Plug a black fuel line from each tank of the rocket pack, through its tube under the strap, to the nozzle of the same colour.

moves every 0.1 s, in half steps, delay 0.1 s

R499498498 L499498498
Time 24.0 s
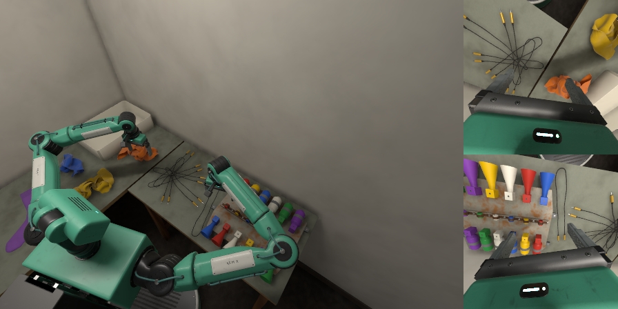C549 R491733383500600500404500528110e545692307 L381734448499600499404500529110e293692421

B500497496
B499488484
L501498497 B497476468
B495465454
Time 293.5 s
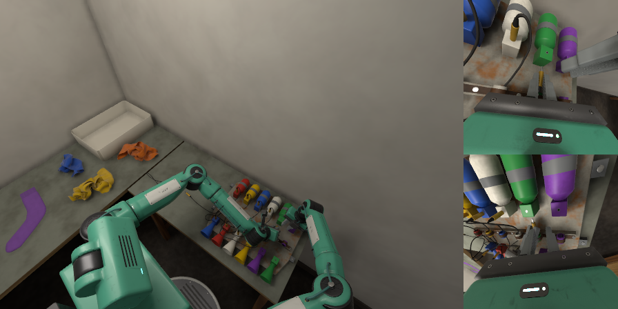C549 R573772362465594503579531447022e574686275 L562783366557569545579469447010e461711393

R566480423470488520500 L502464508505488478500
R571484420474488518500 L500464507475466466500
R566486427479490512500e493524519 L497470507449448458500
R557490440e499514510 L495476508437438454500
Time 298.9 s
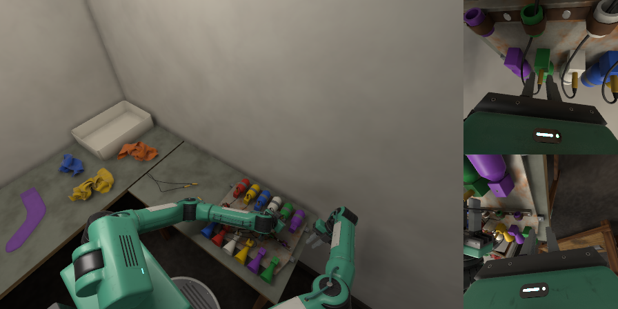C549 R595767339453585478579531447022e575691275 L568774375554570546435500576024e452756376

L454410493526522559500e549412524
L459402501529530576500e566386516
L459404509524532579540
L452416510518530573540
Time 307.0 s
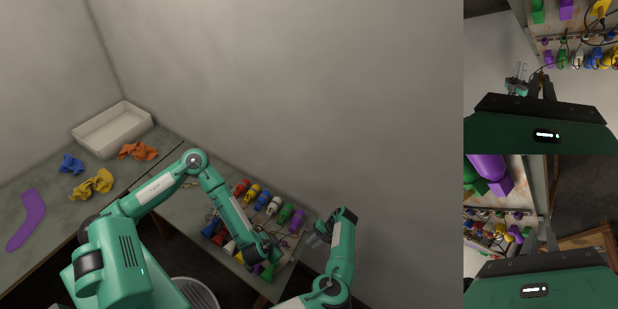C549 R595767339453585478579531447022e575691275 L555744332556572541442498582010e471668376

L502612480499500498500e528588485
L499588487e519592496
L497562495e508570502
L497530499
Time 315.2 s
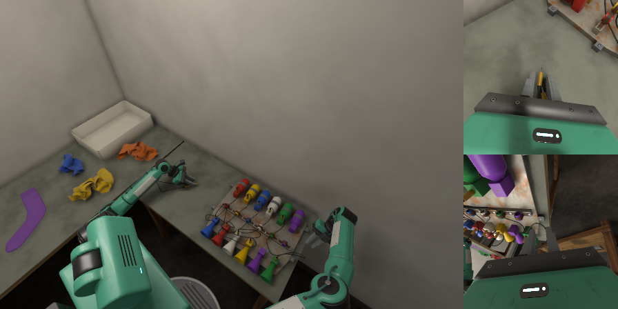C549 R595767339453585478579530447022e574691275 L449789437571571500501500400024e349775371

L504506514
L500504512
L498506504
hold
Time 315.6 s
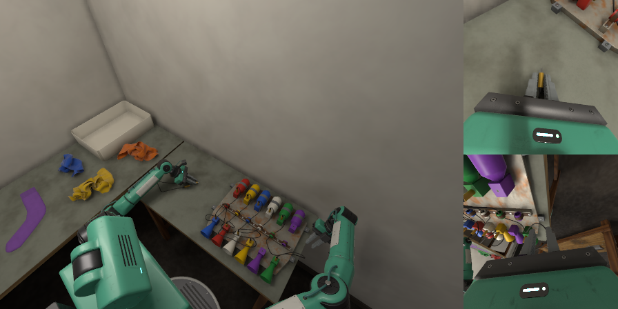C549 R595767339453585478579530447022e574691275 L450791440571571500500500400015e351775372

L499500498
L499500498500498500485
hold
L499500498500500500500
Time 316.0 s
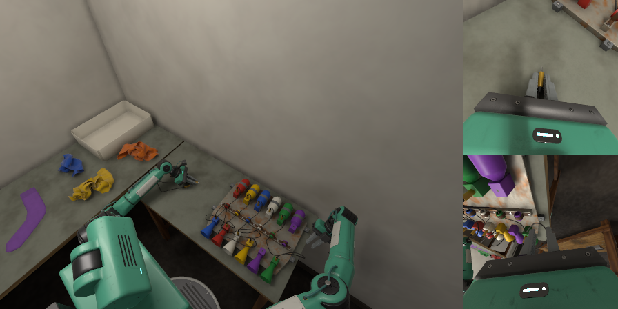C549 R595767339453585478579530447022e574691275 L450792440571571501501500400010e351776372

hold
hold
hold
L503468493
L507436489503502501500
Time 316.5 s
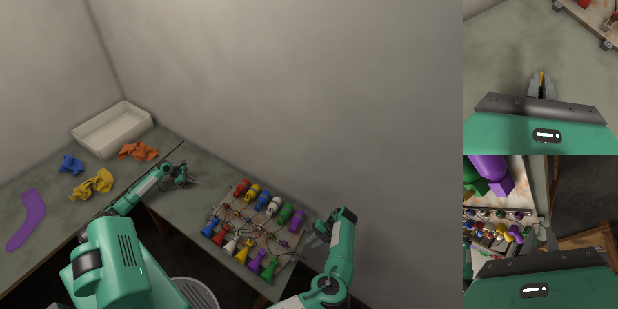C549 R595767339453585478579530447022e574691275 L450792440571571501501500400010e351776372

L518408473510508501500
L531398455519516500500
L543402439532528499500
L549408431543538502500
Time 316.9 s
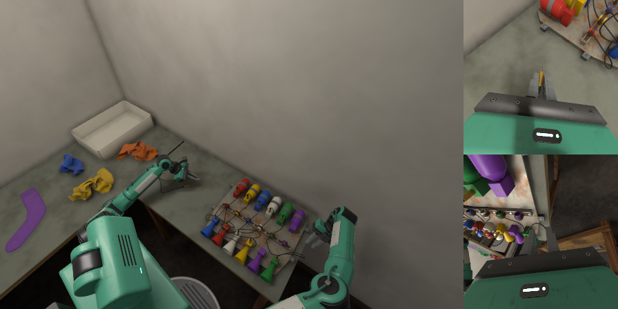C549 R595767339453585478579530447022e574691275 L455773433570571502493510401010e350772377

L552414424549544503500
L554416423550544502500
L554416423550544502500
L552416424551544504500
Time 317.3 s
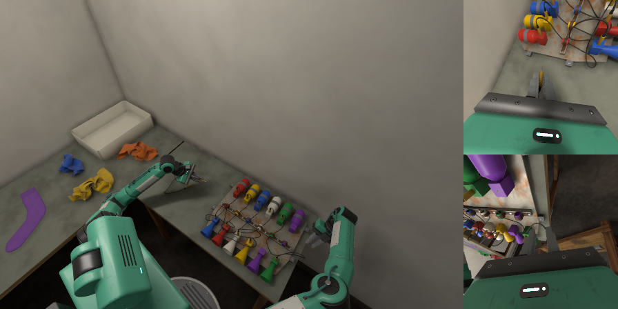C549 R595767339453585478579530447022e574691275 L466755418570571506463543417009e354767386

L552416424552546506500
L556418422551546507500
L563428418551544507500
L570442415551544507500
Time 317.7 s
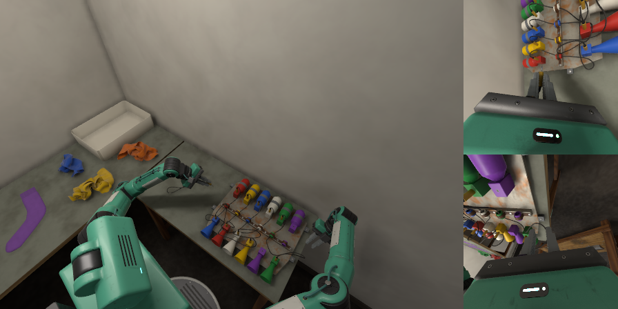C549 R595767339453585478579530447022e574691275 L478738402569572510439565455009e366759399

L578462413550546509500
L584478414550546509500
L587492415550544509500
L587498415550544509500
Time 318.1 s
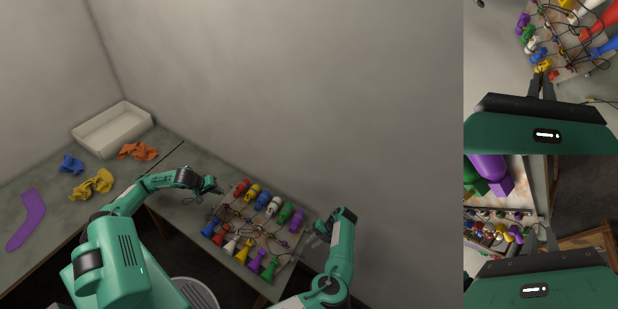C549 R595767339453585478579530447022e574691275 L495732384568572515427569503009e391752407

L588500414550546509500
L588498414549546512500
L589498416550546514500
L588500417550544514500
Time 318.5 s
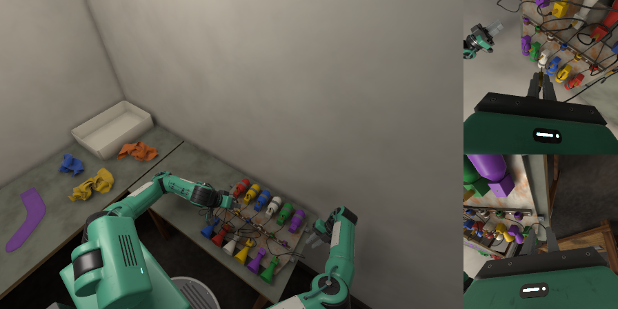C549 R595767339453585478579530447022e574691275 L514732367567572519431552550009e417745407

L588502417549544512500e606442478
L586508418549546515500e600438472
L577530423549546515500e584452468
L563558430546542514500e564474466
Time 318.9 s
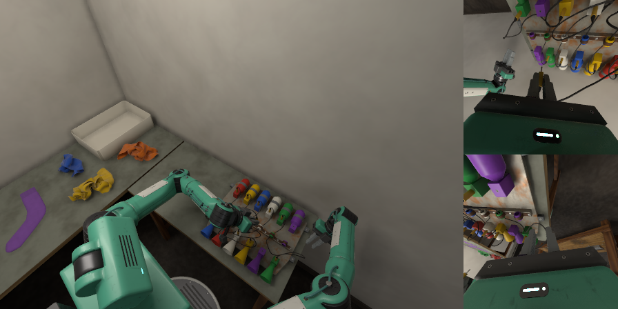C549 R595767339453585478579531447022e575690275 L534734350566571523450519584009e440733403

L539588448530528510500e532510471
L518608464512514504500e504540476
L505616474e488558479
L500610481e485558479
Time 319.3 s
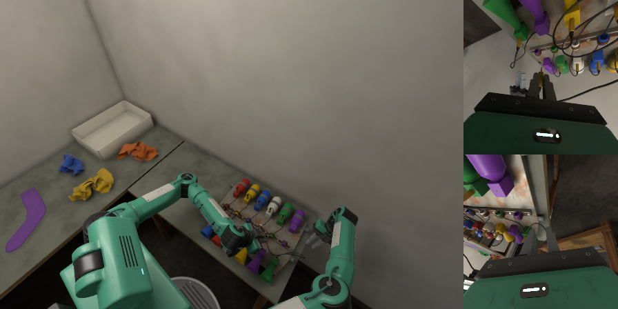C549 R595767339453585478579531447022e575690275 L542754339566571525465500594009e449733396

L499586487500500500500e486546485
L498562492e489532490
L498530497
hold
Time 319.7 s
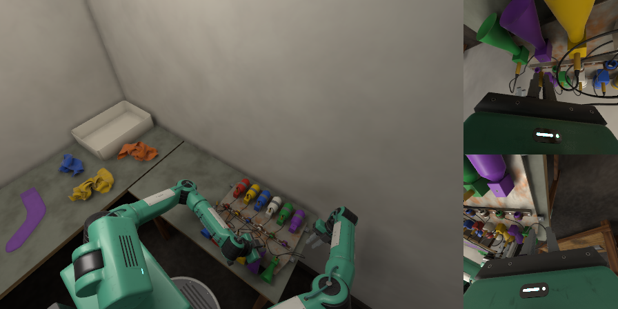C549 R595767339453585478579531447022e574691275 L542771337566571525465499594009e447743393

hold
hold
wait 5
L497498502
hold
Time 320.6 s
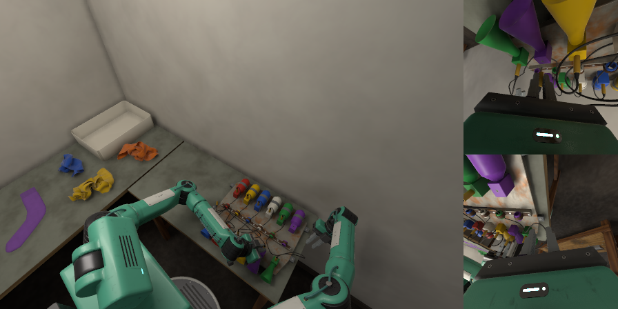C549 R595767339453585478579531447022e574691275 L542771337566571525465500594009e446743393

L496498500
hold
hold
L495502496501500502500
L492508495502500503500
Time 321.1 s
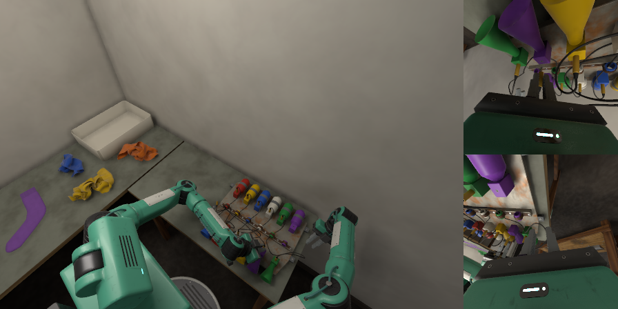C549 R595767339453585478579531447022e574691275 L542771337566571525465500594009e446744393

L492508495
L496508498
L497506499
L497506499
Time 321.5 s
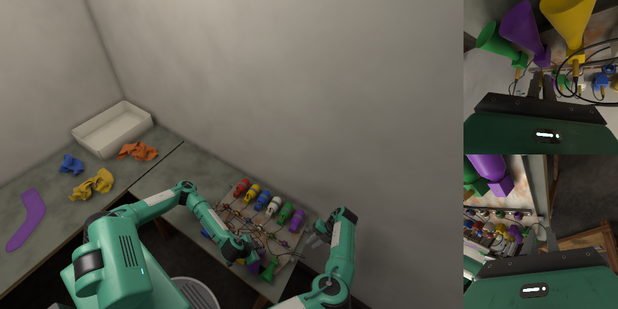C549 R595767339453585478579531447022e574691275 L541773336565572526465498594009e446744392

L497508499
L497512499
L497514499
L496518500
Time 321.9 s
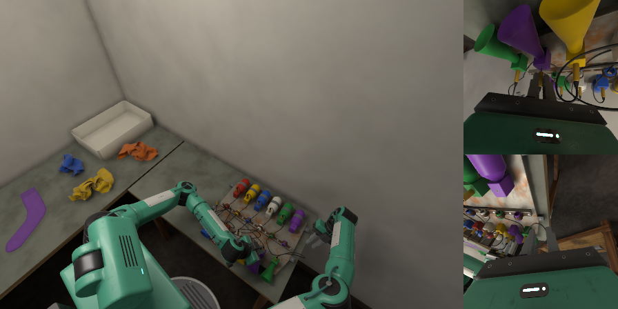C549 R595767339453585478579531447022e574691275 L541775336565571526465498594009e446745392

L497524499
L497528499
L497524499
L496520500
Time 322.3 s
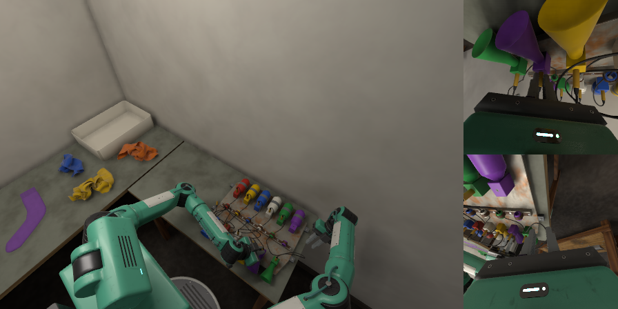C549 R595767339453585478579531447022e574691275 L541777336566570526465498594009e445747391

hold
hold
L496514500
L496510500
L496502500
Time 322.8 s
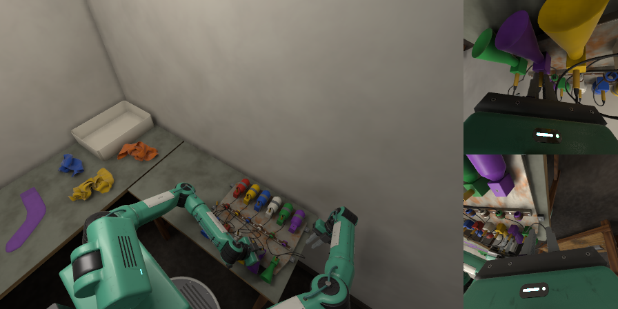C549 R595767339453585478579531447022e574691275 L541777336566570526465499594009e445747391

L496496500e504490502
Le504490502
hold
hold
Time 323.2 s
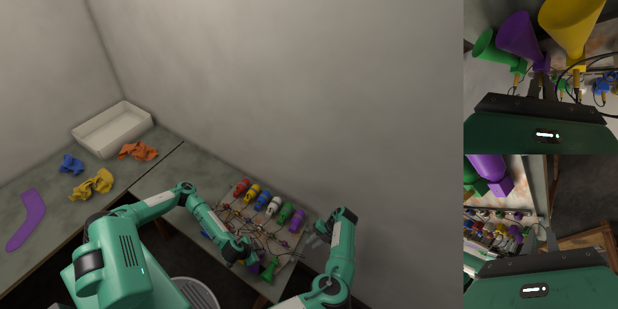C549 R595767339453585478579531447022e574691275 L541777336565572525465499594009e445746392

hold
L496496500500500500515
hold
hold
hold
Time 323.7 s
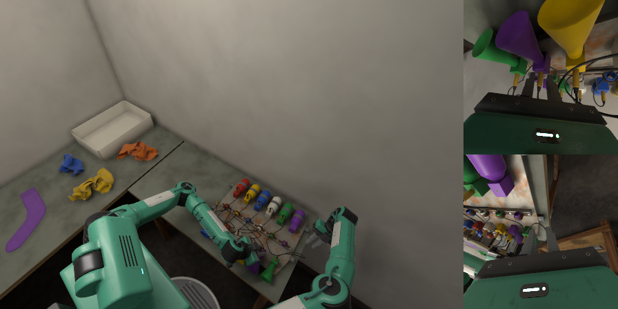C549 R595767339453585478579531447022e575690275 L541777336565572525465499594024e445746392

L496494498
L480470494
L462442491501502502500
L455412495509512511500e510450524
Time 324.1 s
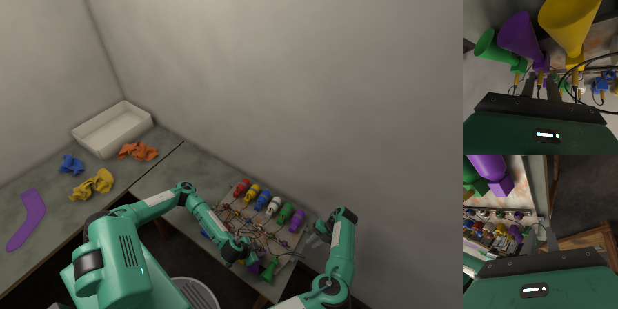C549 R595767339453585478579531447022e574690275 L540775336565572525465499594024e445745392

L453392500518526522500e522414533
L459382509524540532500e523390538
L461384521525550538540e510382540
L455398546527556540540
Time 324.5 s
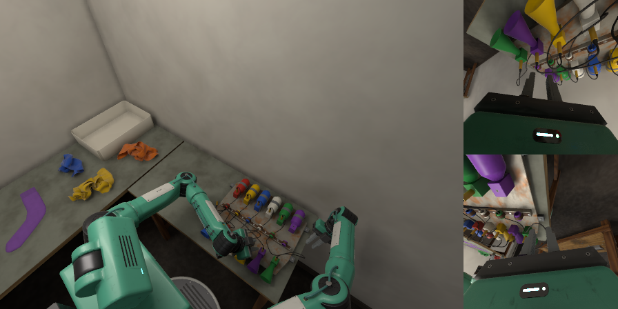C549 R595767339453585478579531447022e574691275 L531754336559578523483484597024e448730398

L445420571525558538540
L439448593521560539540
L436472607518560538535
L434486612516562537500
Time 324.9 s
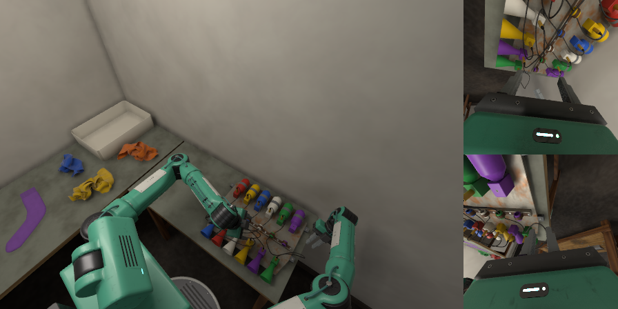C549 R595767339453585478579531447022e574690275 L520737349543589516530469590087e440710410

L434490612513564534500
L434490612511566533500
L434490612508566533500
L435490609504566530500
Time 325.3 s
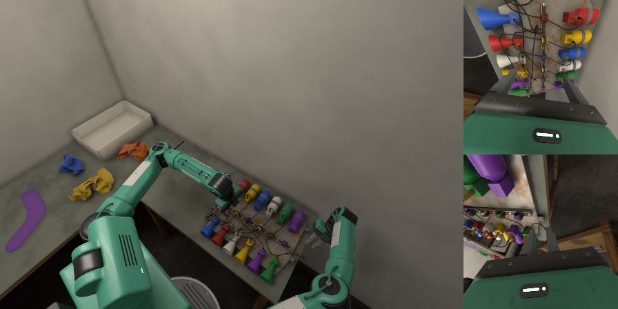C549 R595767339453585478579531447022e575690275 L507735373525597509574475562101e419703419

L434488612501568529500
L436488611498566527500
L436488611497558523500e442472509
Re496506509 L440490609499536514500e439462507
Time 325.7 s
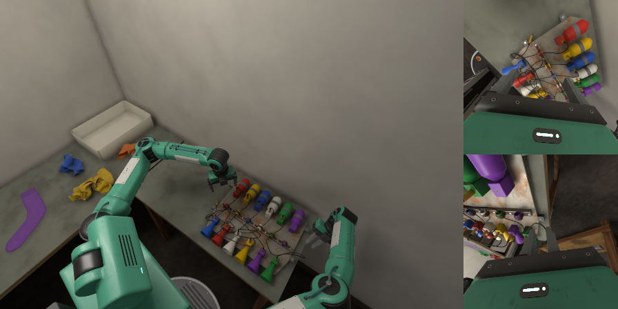C549 R595767339453585478579531447022e575690275 L493733397506600501598494520101e404700423

L445488603e439472504
L455490581
L469492556500500500500
L486494527
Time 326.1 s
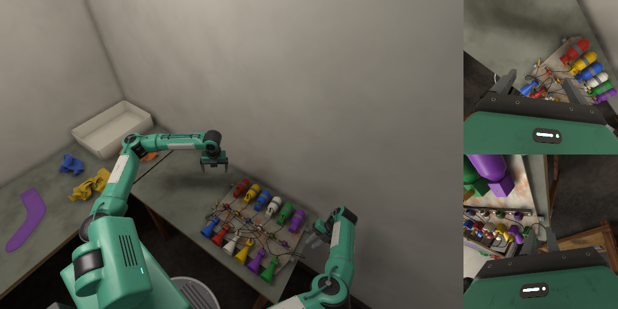C549 R595767339453585478579530447022e575691275 L482731418500600500600500504101e391695424

L495498508
hold
hold
hold
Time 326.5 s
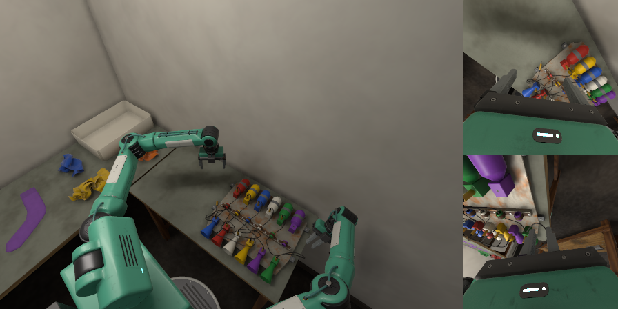C549 R595767339453585478579530447022e574691275 L480730422500600499600500504101e389695424

hold
hold
L501498497
L502498496
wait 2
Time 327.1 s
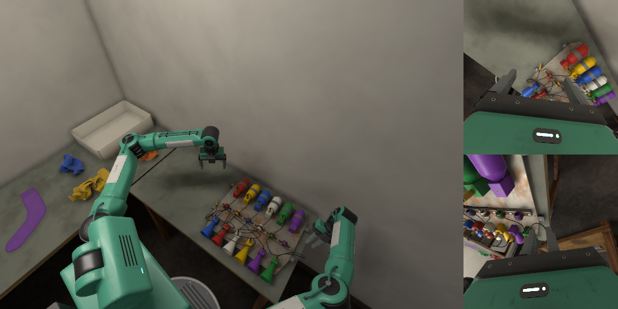C549 R595767339453585478579530447022e574691275 L480731422500600500600500504101e390695424

hold
L501530486493500500460
L503562475486502499460
L505584466479502501460
L506590464477502500460
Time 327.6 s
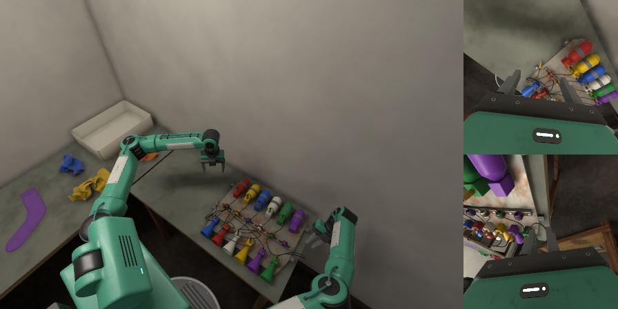C549 R595767339453585478579530447022e575691275 L481737419500600495600500503073e390699424

L507594461476502498464e502550496
L507596461476502498500e501550495
L507594461476502498500e508552493
L505596462478502499500e509554492
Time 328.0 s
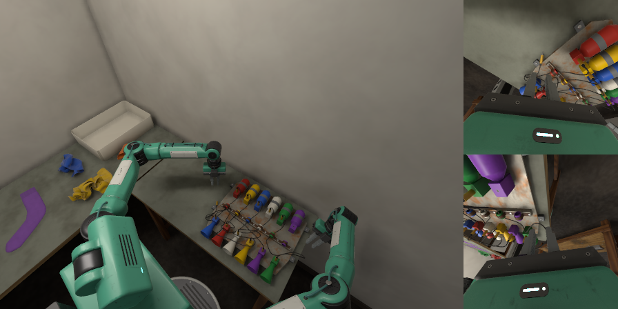C549 R595767339453585478579530447022e575690275 L483757411500597477600500502019e390709423

L504594465
L503590466
L501574471499500498500
L499554479
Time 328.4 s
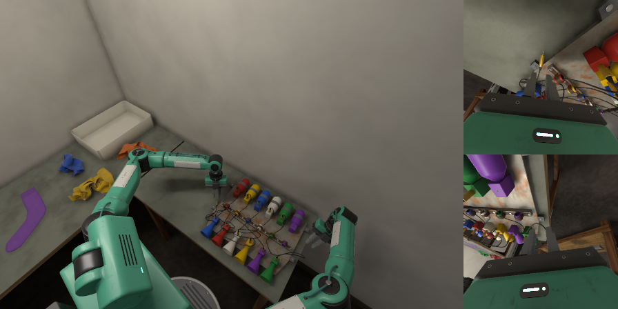C549 R595767339453585478579530447022e574690275 L484777404500595468600500501019e391720421

L498528489
hold
hold
hold
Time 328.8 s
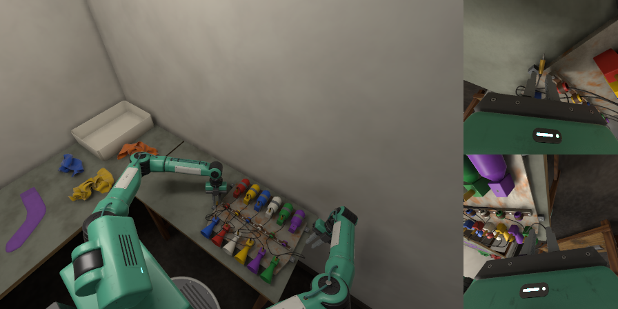C549 R595767339453585478579530447022e574690275 L484785401501594467600500501019e391723420

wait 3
L498506497500498500497
L496516493
L497520490
L498518492
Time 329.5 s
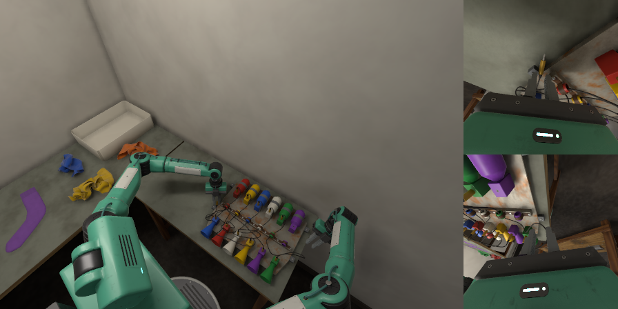C549 R595767339453585478579530447022e574690275 L484786401501594467600500502016e391724420

L499514494
L499510494
L500506496
L500504496
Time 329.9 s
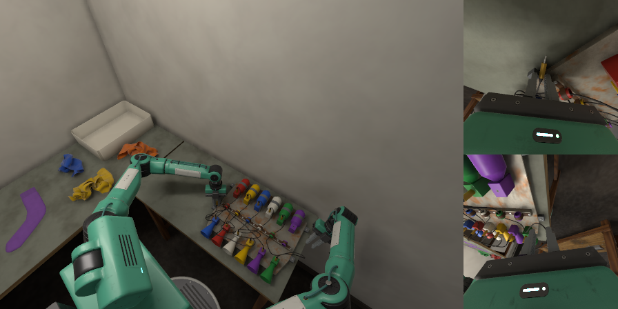C549 R595767339453585478579530447022e574690275 L483790400501595467600500502016e391726420

L500504496498500501500
L500504496498500501484
hold
hold
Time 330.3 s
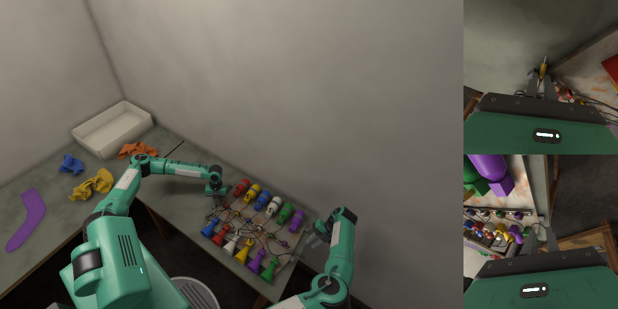C549 R595767339453585478579530447022e574690275 L484790400501594467600500502010e391726420

hold
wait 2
L494502506
L491500517502500499500
L486504532512500500500
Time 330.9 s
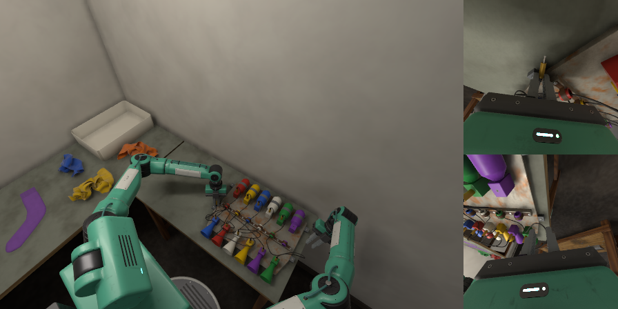C549 R595767339453585478579531447022e574690275 L483790401501594467600500502010e391726420

L484506540524500502500e496482505
L485506542533500501500
L485508537535500500500
L488510526532500499500
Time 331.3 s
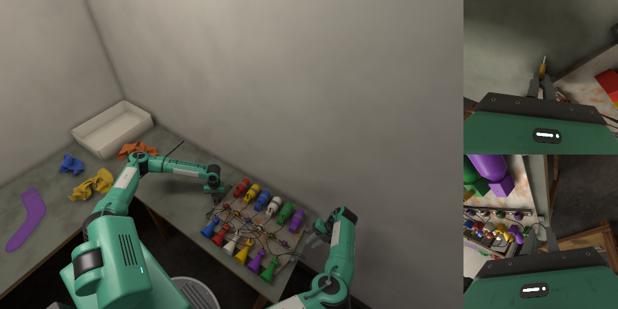C549 R595767339453585478579530447022e574690275 L480792409500599484600500502010e389723420

L494508518528500500500
L498506508517500501500
L498502501505500501510
L497500499500500500509
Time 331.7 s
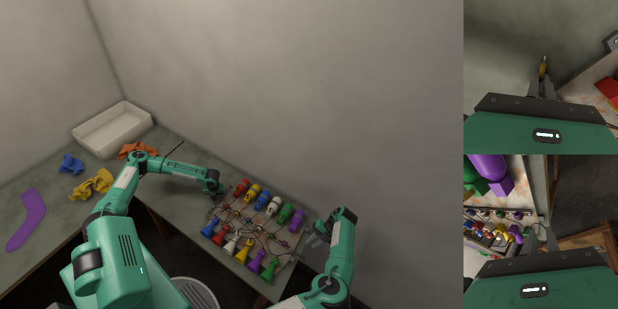C549 R595767339453585478579530447022e574690275 L479793412500600501600500502010e388722421

hold
L499498498
hold
hold
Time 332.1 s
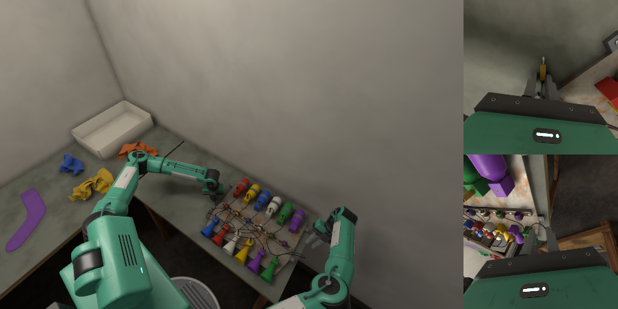C549 R595767339453585478579530447022e574690275 L479793412500600500600500502019e388722421

hold
hold
L501500497495492499500
L501500495487484498500
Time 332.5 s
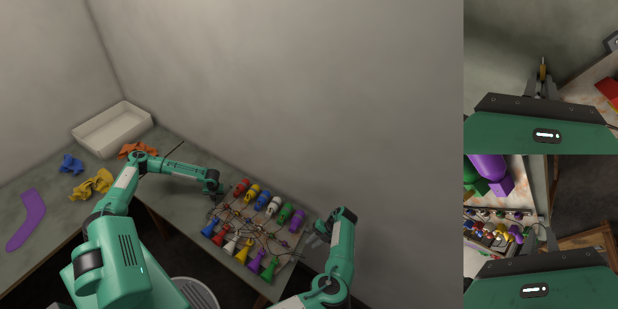C549 R595767339453585478579530447022e574690275 L479793412500600500600500502019e388722421

L501500495483480499500
L502500496486480499500
L501500497490486499500
hold
